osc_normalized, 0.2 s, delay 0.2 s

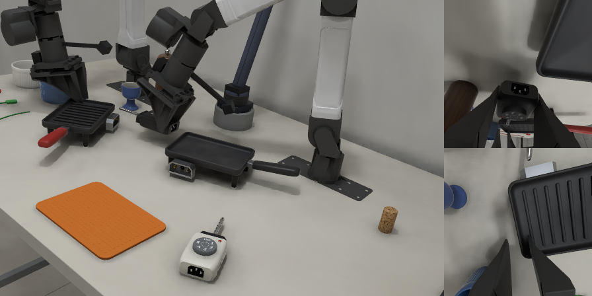R 281 -240 50, -12 18 -98, 84 55 0, 30. L 217 -12 46, 17 -39 -91, 96 29 5, 54. Camera 912 666 458, -72 -55 -42, -64 76 12

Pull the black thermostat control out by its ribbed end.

[0.015, -0.016, 0.109, -0.013, -0.013, -0.002, 0.21, 0.066, -0.026, -0.016, 0.059, 0.020, -0.394, -0.17]
